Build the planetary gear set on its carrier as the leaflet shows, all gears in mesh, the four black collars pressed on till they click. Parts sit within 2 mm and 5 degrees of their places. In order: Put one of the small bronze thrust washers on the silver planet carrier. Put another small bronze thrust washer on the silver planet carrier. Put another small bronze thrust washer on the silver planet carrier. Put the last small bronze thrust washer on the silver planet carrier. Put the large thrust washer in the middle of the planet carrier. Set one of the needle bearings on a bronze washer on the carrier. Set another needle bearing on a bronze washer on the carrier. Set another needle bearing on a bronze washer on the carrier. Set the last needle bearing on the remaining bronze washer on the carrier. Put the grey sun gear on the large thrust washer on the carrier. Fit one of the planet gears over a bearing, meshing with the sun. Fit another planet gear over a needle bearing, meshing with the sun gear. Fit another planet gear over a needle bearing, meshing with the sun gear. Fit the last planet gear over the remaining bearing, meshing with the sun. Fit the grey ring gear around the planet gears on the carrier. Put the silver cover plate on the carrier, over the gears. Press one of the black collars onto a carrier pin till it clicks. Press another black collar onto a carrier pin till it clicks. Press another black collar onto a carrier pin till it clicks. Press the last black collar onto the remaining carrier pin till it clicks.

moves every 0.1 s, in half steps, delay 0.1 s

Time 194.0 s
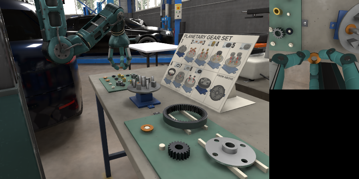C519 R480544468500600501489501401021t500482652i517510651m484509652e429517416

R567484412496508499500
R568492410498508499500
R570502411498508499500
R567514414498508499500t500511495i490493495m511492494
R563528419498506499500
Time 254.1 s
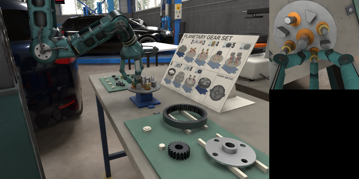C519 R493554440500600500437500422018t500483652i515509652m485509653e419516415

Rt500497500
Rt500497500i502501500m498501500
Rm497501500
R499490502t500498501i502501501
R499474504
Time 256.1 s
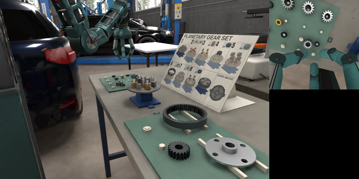C519 R480538503500600499515499401027t500478652i519511652m481511653e447512438

R482526594502462501500
R484534592502462501500
R486544589502462501500
R486554578502466501500
R489566564503472499500
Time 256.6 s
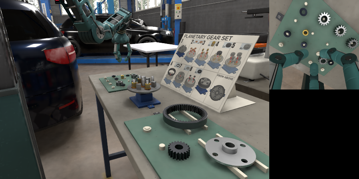C519 R475547527500600499548499412027t500478652i519511652m481511653e452505455

R492566544503480499500
R497552520
R500532506
R503514499502500501500
R503502499
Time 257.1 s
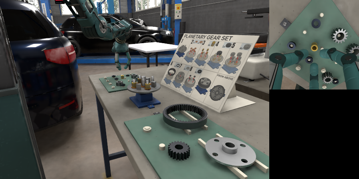C519 R473560536500600499558499419027t500478652i519511652m481511653e454500463

hold
hold
R500514500
R500528500
R500540500
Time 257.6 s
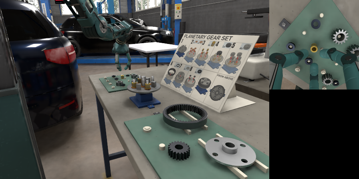C519 R474562535500600500558500419027t500478652i519511652m481511653e454500463

R500546500
R500542500
R500532500
R500516500
R500506500
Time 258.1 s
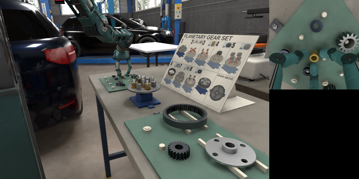C519 R474572536500600499558500419027t500478652i519511652m481511653e455498464

hold
hold
Rt500503500i498499500m503498500
Rt500505500i496498500m505497500
Rt500505500
Rt500505500i496498500m505497500
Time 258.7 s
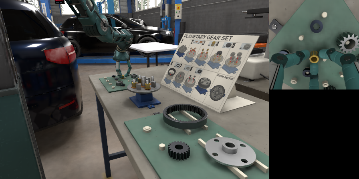C519 R474572536500600500558500419021t500481652i517510652m484509653e455498465

Rt500505500i496498500m505497500
Rt500500499i496498500m501499499
Rt500503498i496498498m505497497
R500500500t500508496i490494494m512493493
Rt500512494i486492491m515491491
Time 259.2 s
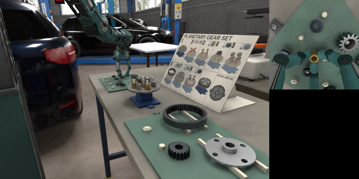C519 R474572536500600500558500419016t500484652i514508653m486508653e455498465

Rt500509496i489494494m512493493
R501496498
R503482493
R508468479500504500500
R519456456500516500500
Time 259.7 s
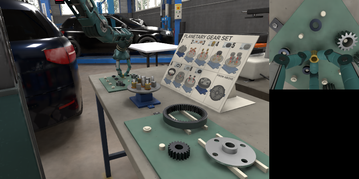C519 R474570535500600500558500419014t500484652i514508652m487507652e454499464

R529452434500528500500t500509496i489493494m512493493
R533456425500536500500t500511495i487492493m514492492
R533464423500538500500t500512494i486492491m515491491
R533470423498540499500t500513494i485491491m516490490
R535472423498540499500
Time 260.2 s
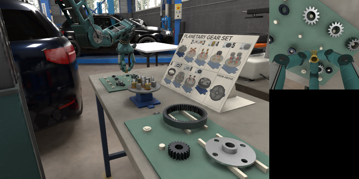C519 R482559517500600501533501406014t500485652i513508652m487507652e451508448

R534474425498540499500
R533476423497538501500
R533476423499538502500
R534478421500540500500
R534480421498540499500
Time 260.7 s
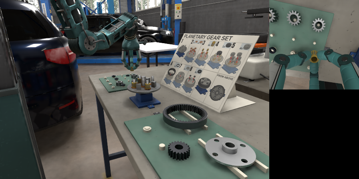C519 R491552496500600501497501400014t500485652i513508652m487507652e447513434

R533482423498538499500
R533482423498538499500
R534484421498538499500
R534484421498538499500
R536484422498538499500
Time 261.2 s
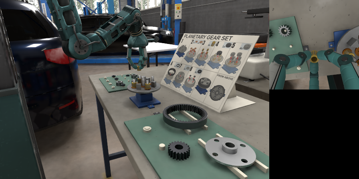C519 R500547475500600501462501407014t500485652i513508652m487507652e443515426

R536486422498538499500
R534490421498538499500
R535494419498536499500
R535498419498530499500
R528504438500518500500t500510495i488492493m513491492
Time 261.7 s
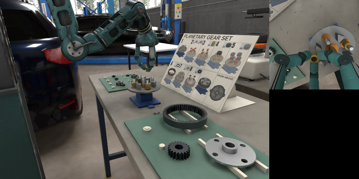C519 R509544454500600500433501426014t500485652i513508652m487507652e442516421

R517510461t500512494i486491492m515490491
R508508484498502499500t500511495i488492493m513491492
Rt500509496i490494495m511492494
Rm511492494
Ri490493495m511492494
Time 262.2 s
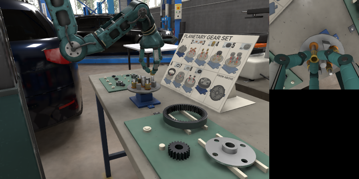C519 R513546447500600500429500430014t500485652i514508652m487507652e442516420

R500500500i490493494m511492494
R500502500i490493494m511492494
R501506503i490493494m511492494
R501512503i490493494m511492494
R500516500i490493494m511492494
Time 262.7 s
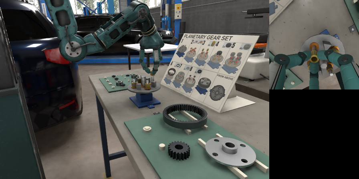C519 R513546447500600500429500430014t500485652i514508652m487508652e442516420

R498520499m511492494
R500520500m511492494
R500518500m511492494
R500518500i490493495m511492494
R500516500i490493495m511492494
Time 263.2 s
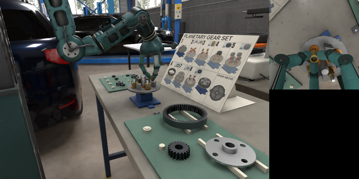C519 R513551447500600500429500430014t500485652i514508652m487508653e440516419

R500512500i490493495m511492494
R500506500i490493494m511492494
R500502500i490493494m511492494
Ri490493494m511492494
Ri490493494m511492494
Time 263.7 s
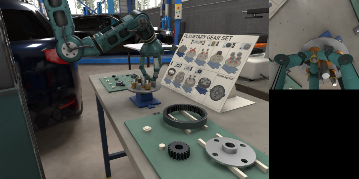C519 R513554447500600500429500430014t500485652i514508652m487508653e439516419

Rt500507497i492495496m508494495
Rt500502499i497498499m503498499
Rt500499500i501500500m499500500
Rt500499500i501501500m499501500
Rt500498500i502501500m498501500
Rt500498500
Rt500497500i503502500m497502500
Ri502501500m497502500
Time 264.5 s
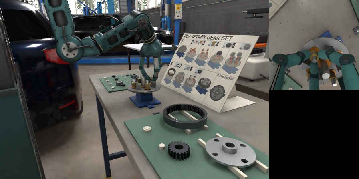C519 R513554447500600500429500430020t500482652i516509652m485509653e439516419

Rt500498500
hold
Rt500499500
R500494500i501500500
R500488500
R500486500
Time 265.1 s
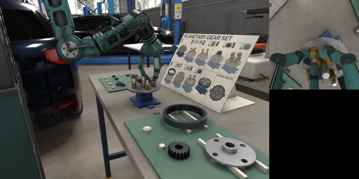C519 R513553447500600500429500430025t500479652i518510652m482511653e439516419

R500488500
R500492500
hold
hold
R500484494t500497500i502501500m498501499
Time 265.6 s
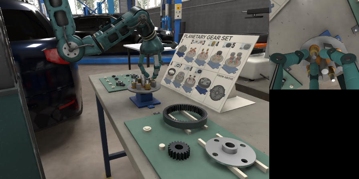C519 R513551447500600500429500430026t500479652i518511652m482511653e440516419

R501470481500498500500t500492500i507504500m493504499
R503460452t500487500i512507500m488507500
R505460423499496502500t500485500i514508500m486508500
R507466402499494502500
R507476396500494500500
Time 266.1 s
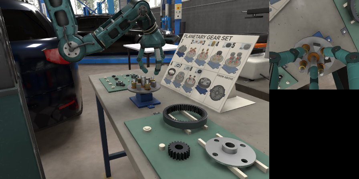C519 R513543437500600500430500429050t500466653i529517652m471517653e442516418

R508486394500494500500
R506492393497494501500
R506496393497494501500
R508500394499494502500
R508504394499494502500
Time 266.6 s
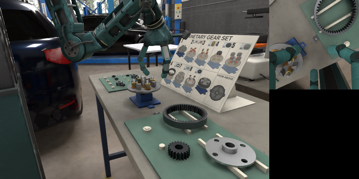C519 R515539409501600500434501425062t500461653i534520652m466520652e448515412

R508508394498494499500
R506512393498494499500
R506516393497494501500
R507520396497494501500
R506524398500494500500
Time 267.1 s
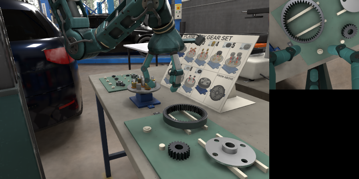C519 R517542380500600500439501421062t500461653i534520652m466520652e456511400

R506532400500494500500
R506542404498494499500
R505552419
R503560435498498499500
R501552462
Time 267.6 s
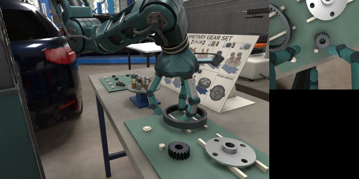C519 R519552355500600501443501418062t500461653i534520652m466520652e462504386

R501536485498498499500
R501518496
R500506500
hold
hold
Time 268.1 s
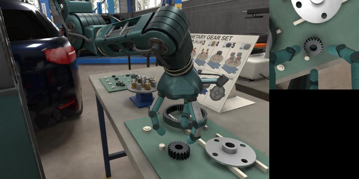C519 R519560349500600500444500417062t500461653i534520652m466520652e464502382

R501514503500498500500
R505530504500496500500
R505542504
R502546501
R500542500
